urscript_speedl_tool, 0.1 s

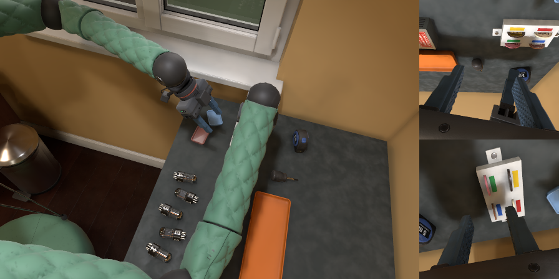R 192 786 564, 8 97 25, -96 1 27, 40. L 57 729 550, 59 79 -16, 42 -13 90, 60. Camera 906, 5 83 55, 100 -6 0

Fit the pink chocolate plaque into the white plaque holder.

speedl(in_tool([-0.002, 0.002, -0.041, 0.01, -0.02, -0.04]), a=5) # right
rq_move(162) # right
speedl(in_tool([0.000, 0.000, 0.000, 0.00, 0.00, 0.00]), a=5) # left
rq_move(116) # left
